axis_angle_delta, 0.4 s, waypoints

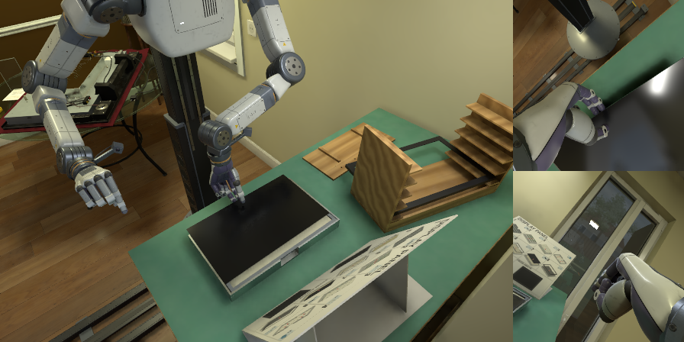R 418 -420 227, 82 7 -57, 57 5 82, 0, tips 21 44 80, 17 48 125, 6 43 74, -10 40 66, -23 39 60. L 420 -115 45, 71 -3 -71, 71 -2 71, 24, tips 15 -27 124, 24 -66 125, 7 -66 125, -10 -40 66, -22 -39 60. Base. Camera 993 -454 763, -60 43 -68, 62 79 -5

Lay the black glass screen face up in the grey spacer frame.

right position: 0.0 0.0 0.0; thumb: 0.0 0.0 0.0; index: 0.1 0.1 0.0; middle: 0.0 0.0 0.0; ring: 0.0 0.0 0.0; little: 0.0 0.0 0.0
left position: -0.6 0.1 0.2; gripper: 2.4; thumb: 0.0 0.0 0.0; index: 0.0 0.0 0.0; middle: 0.0 0.0 0.0; ring: 0.0 0.0 0.0; little: 0.0 0.0 -0.1
base: 0.0 0.0 0.0
